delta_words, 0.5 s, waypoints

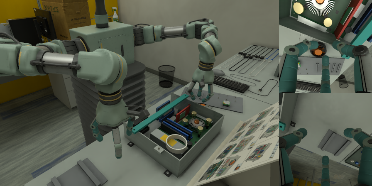R -80 403 399, 0 100 0, -71 0 -70, 87, tips 0 -52 147, 45 26 147, -45 26 147. L 272 463 732, -3 100 4, -99 -2 -16, 36, tips 0 26 147, 23 -13 146, -23 -13 147. Base. Camera 587, -1 51 86, 100 2 0

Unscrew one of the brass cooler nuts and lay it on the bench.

R left 1 open 1t500500500i500500500m499501500 L left 72 down 13 near 86 tipnear 1 cw 64 tipleft 6 close 1t500500500i500500500m500500500 B500500500
